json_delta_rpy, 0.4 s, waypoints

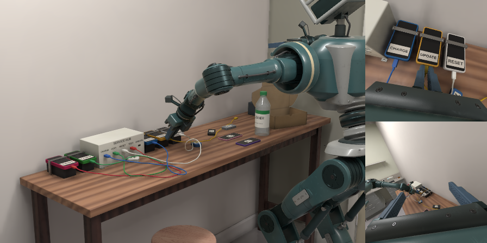R 408 -73 372, 38 92 -7, 92 -38 -5, 110. L 436 466 54, 60 12 -79, 21 -98 1, 9. Base. Camera -1134 1511 599, 79 -56 -25, -58 -82 0

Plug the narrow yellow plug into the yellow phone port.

{"right": {"position": {"x": 2.0, "y": 0.5, "z": -0.8}, "rotation": {"roll": 0.0, "pitch": 0.1, "yaw": 0.0}}, "left": {"position": {"x": 5.6, "y": 1.0, "z": 2.0}, "rotation": {"roll": 0.0, "pitch": -0.5, "yaw": 0.1}, "grip": 0.24}, "base": {"forward": 0.6, "left": 0.2, "turn_left": -0.1}}
